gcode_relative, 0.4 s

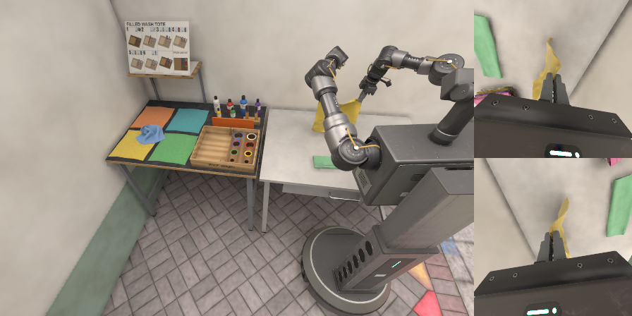R 652 -32 1050, 10 11 -99, -99 12 -9, 4. L 673 171 1047, 7 -13 -99, 99 -11 9, 4. Base. Camera -506 628 1855, 67 5 -74, 1 -100 -6

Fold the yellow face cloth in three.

T1 G91 G1 X11.2 Y-1.7 Z24.6 A0.0 B-1.0 C0.9 S2.0
T2 G91 G1 X9.9 Y0.1 Z26.1 A-0.2 B-0.3 C0.9 S2.4
